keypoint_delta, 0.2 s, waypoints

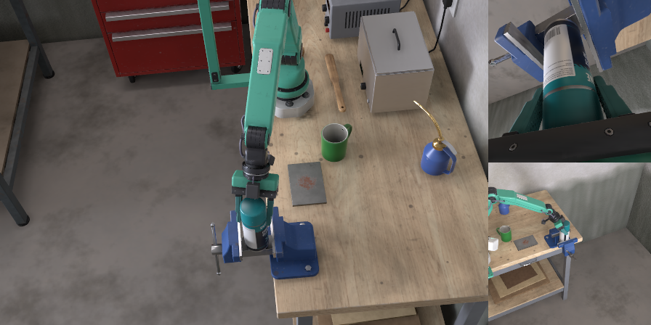R -77 1376 863, -9 86 -50, 98 0 -18, 65. Camera 1564, -6 80 60, 100 7 0

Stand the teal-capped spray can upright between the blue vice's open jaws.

R500507500514500497485500502
